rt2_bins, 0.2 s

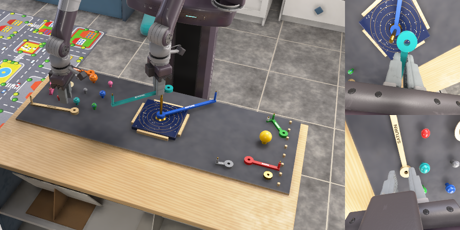R 526 -289 81, -1 0 -100, -100 -8 1, 25. L 481 58 184, 0 0 -100, 71 71 0, 11. Base. Camera 1633 442 1156, -72 -20 -67, -31 95 5

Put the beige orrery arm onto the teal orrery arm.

0 127 122 116 128 128 129 188 123 116 123 127 127 128 255 128 128 128
